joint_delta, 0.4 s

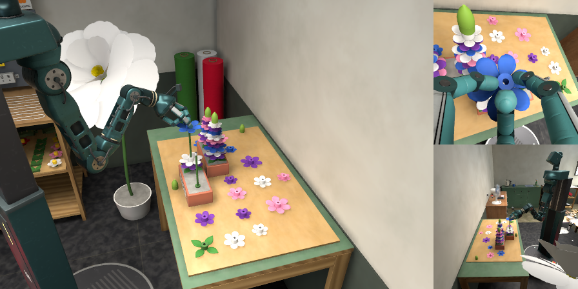R joints 0 6 133 -15 -76 136, 497 -124 1031, 37 -65 -67, -91 -39 -12, 24, tips 0 -20 142, 17 10 157, 19 -11 99. Torso joints 702. Base. Camera -308 -1026 1731, 61 57 -55, 67 -74 -1

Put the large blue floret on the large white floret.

R500491492499517505497t500500500i497498499m500500500 B500500500
